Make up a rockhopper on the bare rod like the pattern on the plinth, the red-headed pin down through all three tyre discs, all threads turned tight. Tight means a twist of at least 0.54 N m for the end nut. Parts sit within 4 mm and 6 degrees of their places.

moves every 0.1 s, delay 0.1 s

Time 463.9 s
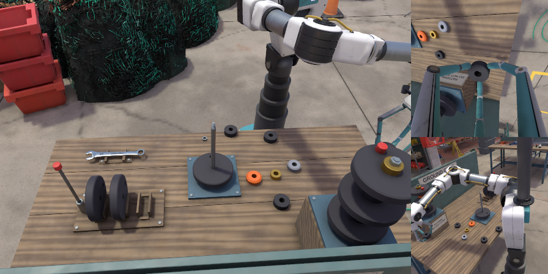C547 R640684419474595481587515454048t500470698i524514699m472518699e567602437

R499438526e501456514
R499448522e500456516
R500463516
R500475511i478490493
R500487506
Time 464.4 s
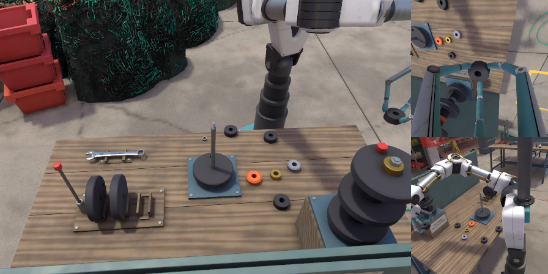C547 R640661428474595482587515454048t500470698i524514699m472518699e567586442

hold
hold
hold
R501498502
R501493502e501511494
R501484502e501517491
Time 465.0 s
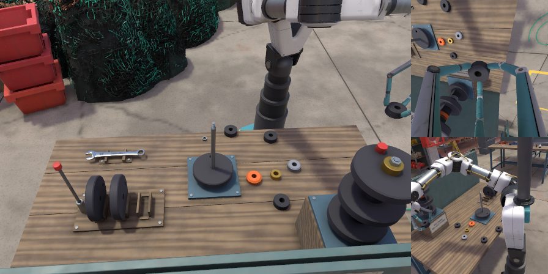C547 R640659429474595482587516454048t500470698i524515699m471518699e567585443

R500475502e501520489
R500470501e503515492
R500469501e504509495
R501474501e505503498
R501480502e503497499
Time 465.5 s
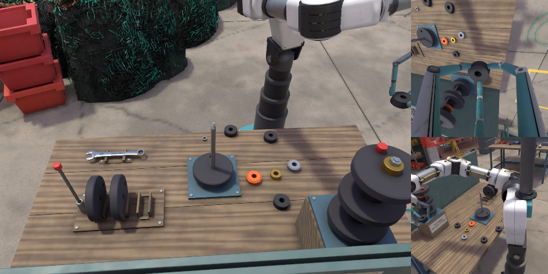C547 R640647429474595482587515454048t500470698i524515699m471518699e568591439

R501486501e502491500
hold
hold
R500501502
hold
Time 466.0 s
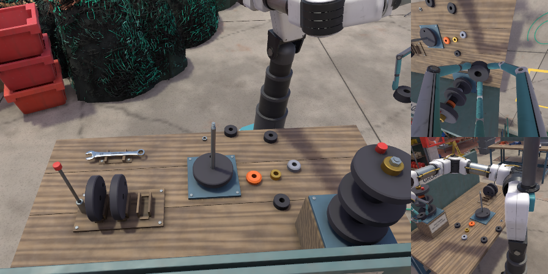C547 R640644429473595482587516454048t500470698i524515699m471518699e568589439

hold
hold
B500500498
B500500490
Rm525486492 B501501477
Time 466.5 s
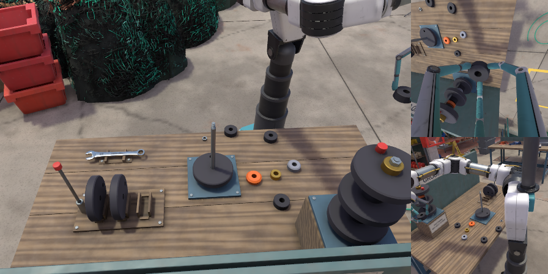C547 R639644428473595482587516453048t500470698i524515699m471518699e567589439

B502501464
B502501452
B502502442
B503502434
B503502427
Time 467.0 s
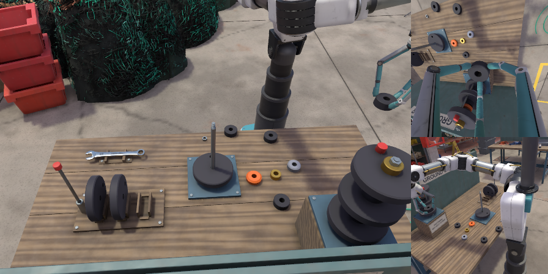C547 R616644419471595487577515438048t500470698i524515699m472518699e548589443

B503502422
B503502419
B504502420
B504502422
B503502427
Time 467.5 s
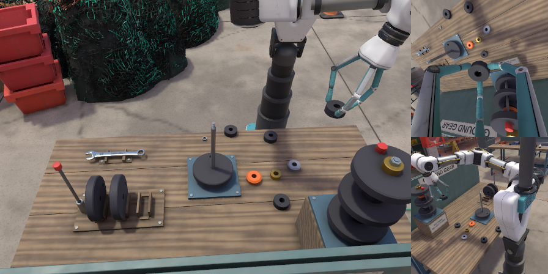C547 R582644413469595495559515421048t500470698i524515699m472518699e525589452

B503502433
B502502442
B502502452
B501501464
B501501476
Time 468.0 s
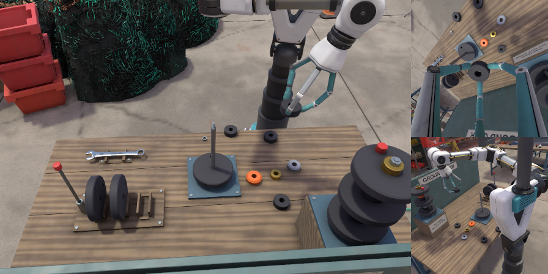C547 R554644415468595502541515410048t500470698i524515699m472518699e505589466

B500500489
Rt500514497i478491493m525487492
hold
hold
hold
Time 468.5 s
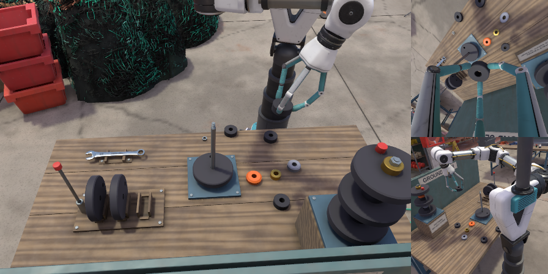C547 R550644416468595503538516409048t500470698i524515699m472518699e501589469

R498500502500497500500e494498503
R493502504500492500500e488494506
R484505507500484500500e477488512
R476509509500477500500e467480520
R466512512500469500500e456472530
R458516515500462500500e448473538
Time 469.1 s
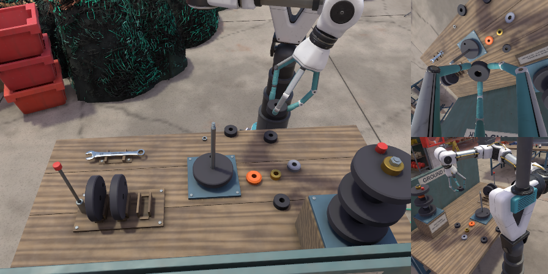C547 R545646417468595498552516416048t500470698i524515699m472518699e494585473

R452517517500457500500e440488543
R450519518501454500500e435505547
R449519517501453500500
R449519516501453500500e436531554
R450518516500454500500
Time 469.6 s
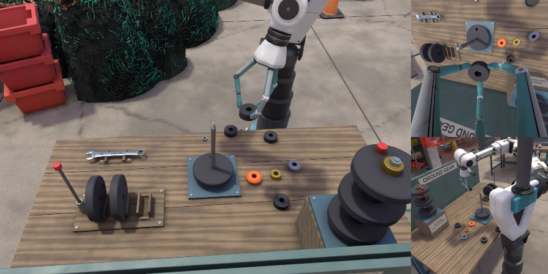C547 R523654423477595478594516469048t500470698i524515699m472518699e463584496

R452518515500456501500
R457516513500461501500
R465513510500468501500
R475508507500476501500
R485505505500484501500
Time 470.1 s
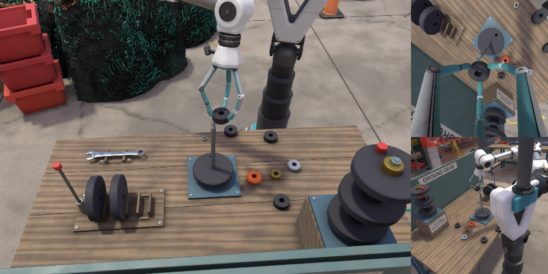C547 R504662428493595469595516527048t500470698i524515699m472518699e446595518

R493502503
R498500502500497500500
R501499500500499500500
hold
hold
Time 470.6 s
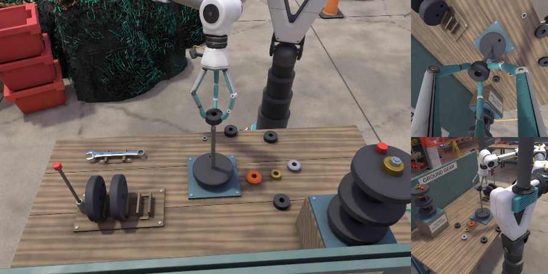C547 R501663428496595468592516537048t500470698i524515699m472518699e445596521

R501500501
R501502502
R500506502
R500510501
R500515501
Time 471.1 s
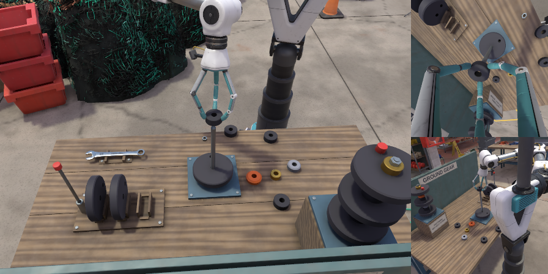C547 R501665429496595468592516537048t500470698i524515699m472518699e445597521

R501520501
R501528501e498510502
R502537501
R502547501
R502553501t501514497i477492493m524485492
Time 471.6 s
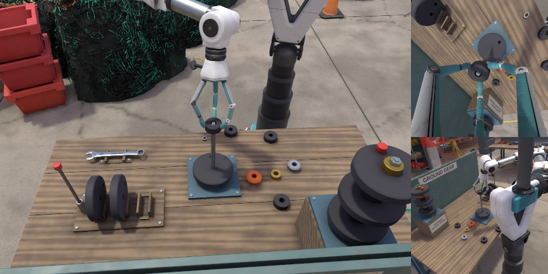C547 R501675429496595469592516537048t500470699i524515699m472518699e445600521

R501556501
R501557501
R501557501
R501557501e502526498
R501556501e504525496
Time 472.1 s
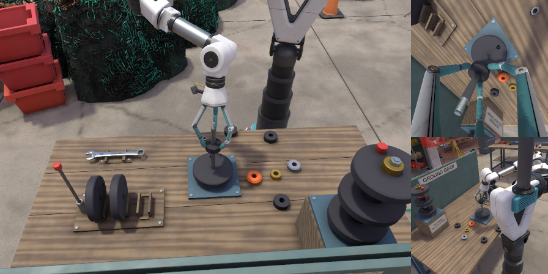C547 R501699428496595469592516537049t500470699i524516699m470519699e445612519

R501552501e504522496
R501544501t501514497i478490493e504521497
R502533501
R502520501
R501511501
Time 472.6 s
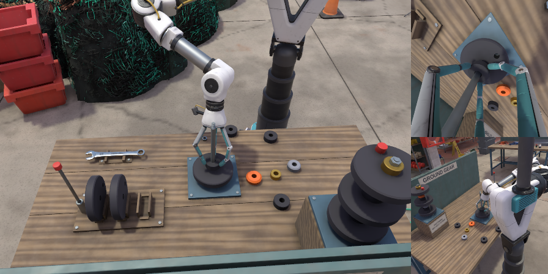C547 R501722429496595469592516537050t500470699i524516699m470519699e447623516

hold
hold
hold
Rt501511498i484492496m520489495
R501498501t500504500i494497499m507496499
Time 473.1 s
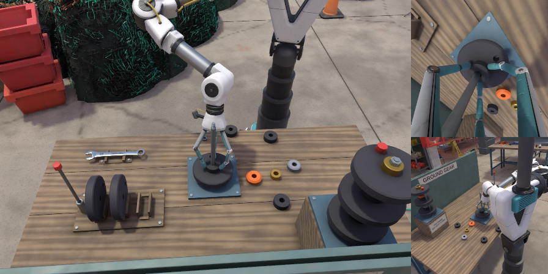C547 R501724429496595468592516537050t500469699i524516699m470518699e448623516

Rt500499500i500501500m499500500
R501497501t500499500i501501500m499501500
Rt500498500i501501500m499501500
Rt500498500i502501500m499501500
Rt500494500i506503500m495502500
Rt500494500i508504500m494502500
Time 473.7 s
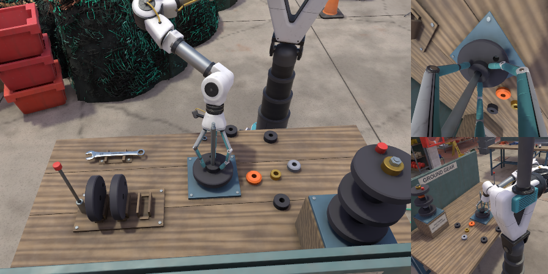C547 R501724429496595468592516537056t500466699i526517699m467520699e447623516

Rt500495500i507503500m496501500
Ri505501500m500499500
R501496501m502498500
R501491502i504500501
R502483506
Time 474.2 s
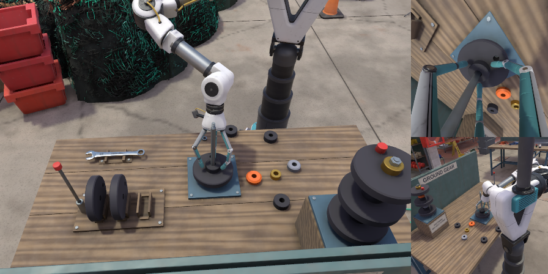C547 R501723429496595469592516537067t500460699i533520699m464521699e447623516

R505476511i501500500
R512472516502502499500i499500500
R521472519505505499500t500502500i497499500m502499500
R535479518510510498500t500503500i495498500m504498500
R548488516513514497500t500509499i488493498m512493498
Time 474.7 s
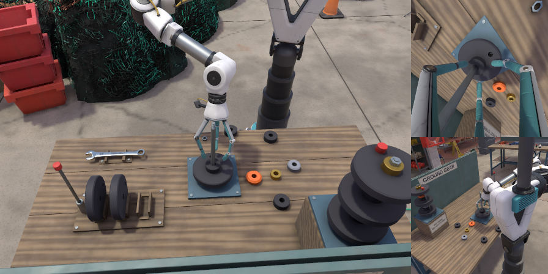C547 R505713434496596471593514534066t500461699i534520700m465520699e447619516

R562500509514519496500t500502500i497498500m503499500e531502448
R571509504514522496500t500498500i503501500m498501500e540507441
R577515501511524497500t500495501i506504501
R579517500508524498500
R580518501502525500500
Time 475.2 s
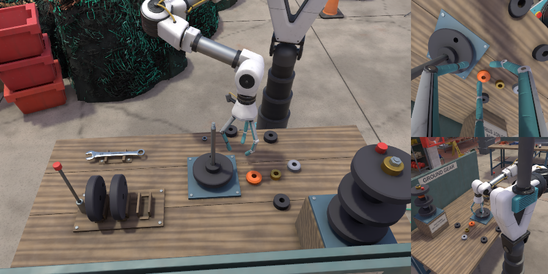C547 R533716439496600491600505507061t500462699i532518699m468518699e464623492

R580517501498525502500
R580518502493524506500e569527457
R578517502491523509500e576525460
R571516502489521510500e577523467
R560512501489518510500
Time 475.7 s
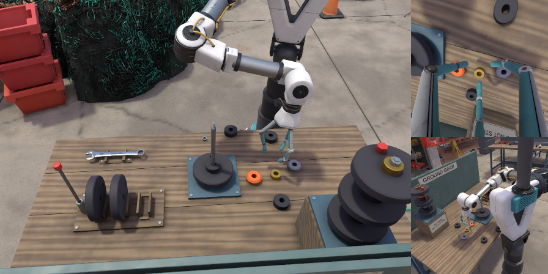C547 R566724439485598489595511471062t500462700i532519699m467518699e495634473

R543509502491513508500
R529505502494509506500
R514503501
R506501501
hold
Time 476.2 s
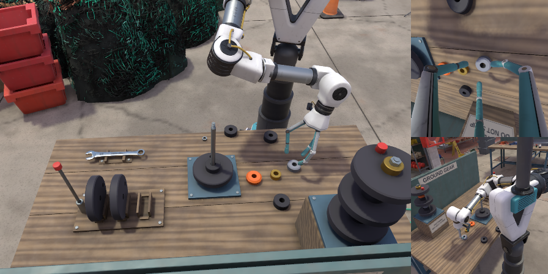C547 R580727439473595483587516454062t500462700i532519699m467518699e512639469

hold
R501503500
R501508500
R501516500
R501521500
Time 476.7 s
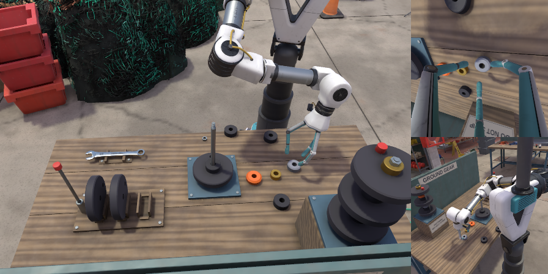C547 R580728438473595483587516454062t500462700i532519699m467518699e512639469

R501523500
R501521499
R502515500
R501509500
hold
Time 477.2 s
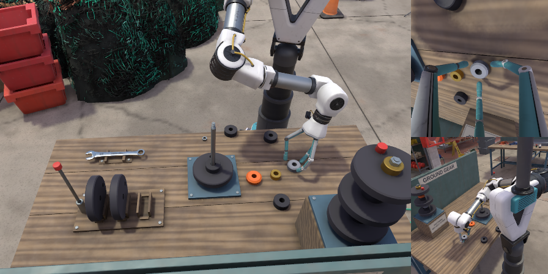C547 R581738438473595483587516454062t500462700i532519699m467518699e514645471

hold
hold
R501501500t500505500i496498501m504498501
R501502500
Rt500505500i496498500m504498500
